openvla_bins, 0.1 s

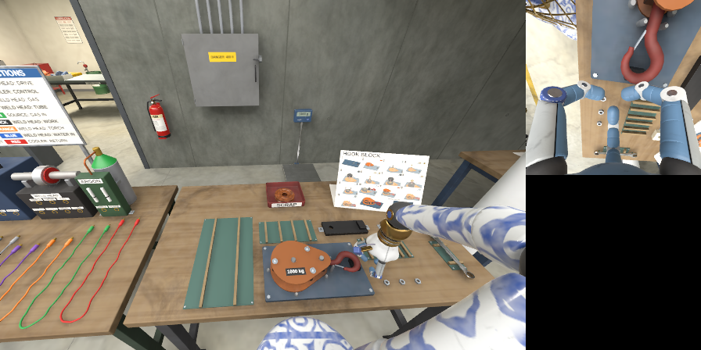R 369 307 657, -1 80 61, 30 -58 76, 27, tips 0 -22 133, 18 10 132, -18 10 132. Base. Camera 743, 0 -80 -60

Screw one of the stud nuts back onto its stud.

139 129 127 128 135 133 48 128 128 128 128 128 128 128 128 128 128 128 128
